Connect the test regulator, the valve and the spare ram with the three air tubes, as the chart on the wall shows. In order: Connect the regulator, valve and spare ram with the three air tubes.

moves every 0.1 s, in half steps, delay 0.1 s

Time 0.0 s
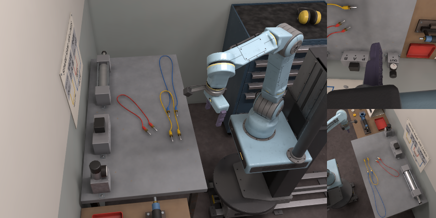C547 R546702435494600502534504406072e614659481

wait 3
R499502498500496500500
R497504499502494499500
R497504499502494499500
R497504497502492499500
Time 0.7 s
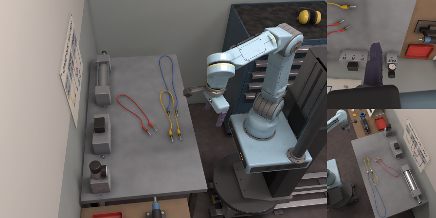C547 R545702435494600502537504407072e614659481

R495506498504488498500
R492508497504486498500
R494508496504486498500
R494510496506484499500
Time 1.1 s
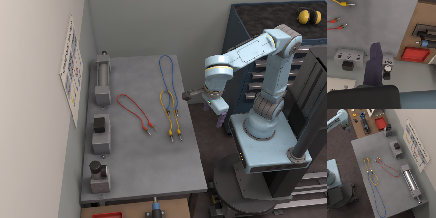C547 R544704435494600504545506411072e612659479

R491512495506480499500
R489512494506478498500
R488512497505478496500
R487514495507476495500e480506494
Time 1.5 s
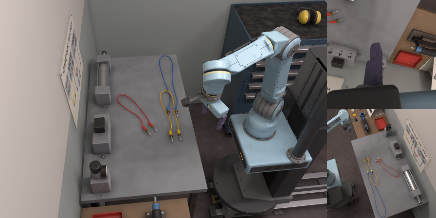C547 R543706434495600507556509418072e611660477

R487516495507474495500
R487516495507472495500
R487518495507470495500
R485520496507468495500
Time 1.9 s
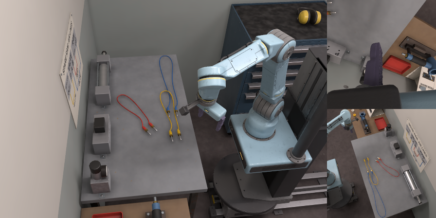C547 R539709432497599511574510433072e605662475

R483520496506466493500e474508491
R482522495507466491500e471510493
R481522497507464491500e470512491
R481524495507462491500e472512490
